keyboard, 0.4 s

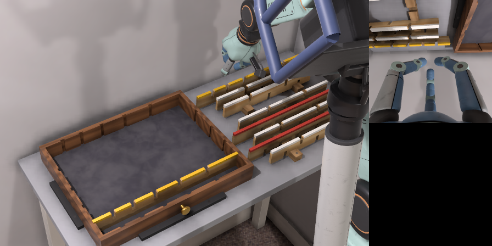R 151 966 1240, -18 90 39, -98 -19 -2, 21, tips 0 -18 146, 16 9 147, -16 9 147. Base. Camera 1137, 2 69 72, 100 -3 0

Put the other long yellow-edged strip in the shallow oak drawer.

> d35 f22 w54 k10 e23 j4
